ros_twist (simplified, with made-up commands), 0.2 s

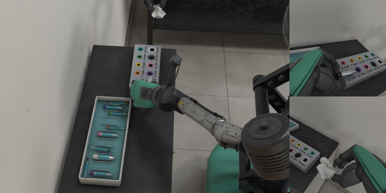R 500 -238 119, -7 36 -93, 98 22 1, 9, tips 13 29 125, 24 54 126, 6 50 127, -10 43 56, -22 42 51. L 486 73 61, -4 -71 -71, -100 5 1, 17, tips 15 -25 124, 16 -69 125, 6 -43 74, -10 -40 66, -22 -39 59. Base. Camera 385 898 960, 9 -65 -75, -99 -13 0

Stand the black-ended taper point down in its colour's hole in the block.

right_twist: {linear: {x: 0.000, y: 0.000, z: 0.000}, angular: {x: 0.00, y: 0.00, z: 0.00}}
right_gripper: {position: 0.000}
right_thumb: {thumb_x: 0.000, thumb_y: 0.000, thumb_z: 0.000}
right_index: {index_x: 0.000, index_y: 0.000, index_z: 0.000}
right_middle: {middle_x: 0.000, middle_y: 0.000, middle_z: 0.000}
right_ring: {ring_x: 0.000, ring_y: 0.000, ring_z: 0.000}
right_little: {little_x: 0.000, little_y: 0.000, little_z: 0.000}
left_twist: {linear: {x: -0.003, y: -0.001, z: -0.024}, angular: {x: 0.00, y: 0.00, z: 0.00}}
left_gripper: {position: 0.017}
left_thumb: {thumb_x: 0.000, thumb_y: 0.000, thumb_z: 0.000}
left_index: {index_x: 0.000, index_y: 0.000, index_z: 0.000}
left_middle: {middle_x: 0.000, middle_y: 0.000, middle_z: 0.000}
left_ring: {ring_x: 0.000, ring_y: 0.000, ring_z: 0.000}
left_little: {little_x: 0.000, little_y: 0.000, little_z: 0.000}
cmd_vel: {linear: {x: 0.000, y: 0.000}, angular: {z: 0.00}}
